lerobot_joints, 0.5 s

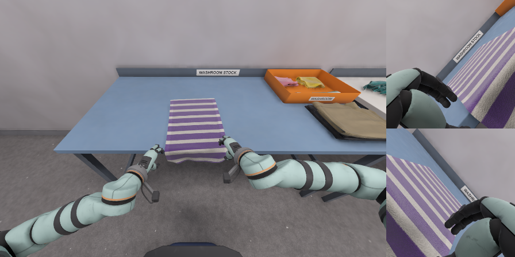R joints 59 61 -63 137 35 -89 107, 482 -123 862, 36 9 -93, 90 21 37, 44, tips 12 11 104, 18 68 106, 4 68 106. L joints 27 50 -43 140 11 -82 87, 456 135 844, 51 -12 -85, -83 18 -52, 38, tips 13 -14 104, 17 -64 105, 3 -65 105. Torso joints 179. Base. Head 0 34. Camera 188 0 1296, 69 0 -72, 0 -100 0
{"right_j1.pos": 58.5, "right_j2.pos": 61.4, "right_j3.pos": -63.0, "right_j4.pos": 136.7, "right_j5.pos": 35.4, "right_j6.pos": -89.0, "right_j7.pos": 106.6, "right_grip.pos": 55, "right_thumb_x.pos": 12.5, "right_thumb_y.pos": 10.8, "right_thumb_z.pos": 104.5, "right_index_x.pos": 17.9, "right_index_y.pos": 67.5, "right_index_z.pos": 105.6, "right_middle_x.pos": 3.8, "right_middle_y.pos": 67.8, "right_middle_z.pos": 105.6, "left_j1.pos": 26.9, "left_j2.pos": 49.8, "left_j3.pos": -43.0, "left_j4.pos": 139.8, "left_j5.pos": 11.1, "left_j6.pos": -81.5, "left_j7.pos": 86.9, "left_grip.pos": 47, "left_thumb_x.pos": 12.6, "left_thumb_y.pos": -14.1, "left_thumb_z.pos": 104.0, "left_index_x.pos": 17.3, "left_index_y.pos": -63.9, "left_index_z.pos": 105.1, "left_middle_x.pos": 3.3, "left_middle_y.pos": -64.8, "left_middle_z.pos": 104.7, "t1.pos": 178.8, "forward.pos": 0.0, "left.pos": 0.0, "turn_left.pos": 0.0, "pan.pos": 0.0, "tilt.pos": 34.3}

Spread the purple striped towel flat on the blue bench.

{"right_j1.pos": 68.5, "right_j2.pos": 53.3, "right_j3.pos": -58.4, "right_j4.pos": 128.4, "right_j5.pos": 60.6, "right_j6.pos": -105.9, "right_j7.pos": 112.1, "right_grip.pos": 55, "right_thumb_x.pos": 12.6, "right_thumb_y.pos": 10.1, "right_thumb_z.pos": 104.6, "right_index_x.pos": 18.0, "right_index_y.pos": 68.4, "right_index_z.pos": 105.6, "right_middle_x.pos": 3.8, "right_middle_y.pos": 67.8, "right_middle_z.pos": 105.6, "left_j1.pos": 41.7, "left_j2.pos": 33.4, "left_j3.pos": -32.4, "left_j4.pos": 132.5, "left_j5.pos": 47.2, "left_j6.pos": -118.1, "left_j7.pos": 90.2, "left_grip.pos": 47, "left_thumb_x.pos": 12.7, "left_thumb_y.pos": -14.1, "left_thumb_z.pos": 104.1, "left_index_x.pos": 17.4, "left_index_y.pos": -63.9, "left_index_z.pos": 105.2, "left_middle_x.pos": 3.4, "left_middle_y.pos": -64.9, "left_middle_z.pos": 104.8, "t1.pos": 178.9, "forward.pos": -0.2, "left.pos": 0.0, "turn_left.pos": 0.0, "pan.pos": 0.0, "tilt.pos": 34.2}
